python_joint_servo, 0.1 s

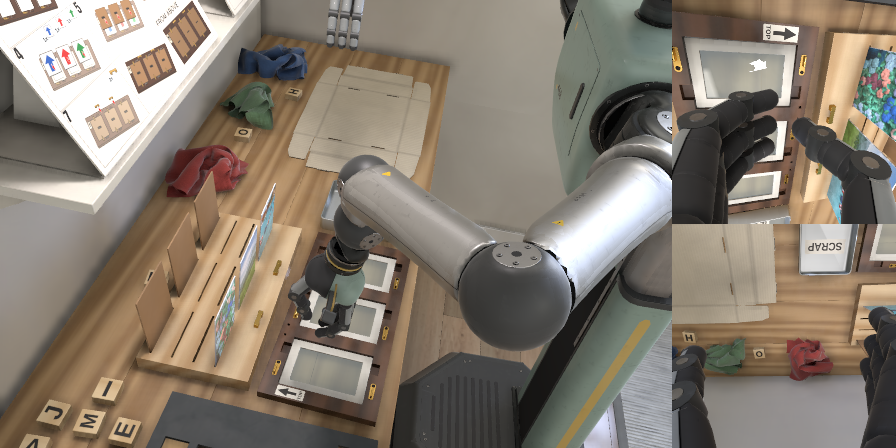R joints 142 36 -134 100 -75 37 52, 530 -279 408, 0 0 -100, 0 100 0, 126, tips 0 -75 145, 23 74 147, 0 74 147, -23 74 147. L joints 99 59 -113 122 -67 -15 -34, 481 282 162, 22 -2 -98, 97 -7 22, 12, tips 0 16 144, 23 -14 146, 0 -14 146, -23 -14 146. Torso joints 790. Base. Camera 414 912 963, 6 -73 -68, -99 -15 8
right.servo_j([2.472, 0.633, -2.338, 1.739, -1.316, 0.651, 0.913])
right.gripper.move(0.126)
right.move_thumb(0.000, -0.075, 0.145)
right.move_index(0.023, 0.074, 0.147)
right.move_middle(0.000, 0.074, 0.147)
right.move_ring(-0.023, 0.074, 0.147)
left.servo_j([1.725, 1.037, -1.969, 2.122, -1.177, -0.256, -0.601])
left.gripper.move(0.012)
left.move_thumb(0.000, 0.016, 0.144)
left.move_index(0.023, -0.014, 0.146)
left.move_middle(0.000, -0.014, 0.146)
left.move_ring(-0.023, -0.014, 0.146)
torso.move(0.790)
base.move(0.000, 0.000, 0.000)

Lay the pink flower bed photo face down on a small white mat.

right.servo_j([2.475, 0.633, -2.337, 1.739, -1.318, 0.653, 0.912])
left.servo_j([1.775, 0.934, -1.924, 1.891, -1.248, -0.072, -0.690])
left.gripper.move(0.011)
left.move_thumb(0.000, 0.017, 0.145)
left.move_index(0.023, -0.015, 0.146)
left.move_middle(0.000, -0.015, 0.146)
left.move_ring(-0.023, -0.014, 0.147)
torso.move(0.789)
